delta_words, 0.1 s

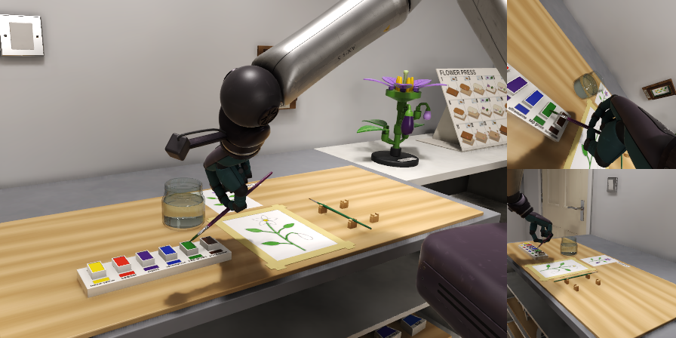R -23 277 700, 23 96 16, -51 -2 86, 0, tips 17 37 106, 19 53 109, 7 44 65, -10 42 58, -21 40 53. Base. Camera 359, 1 28 96, 100 -4 0

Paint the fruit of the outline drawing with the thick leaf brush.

R right 0 tipaway 0 open 1t500503499i501496498m500500501r500500500l501500500 B500500500
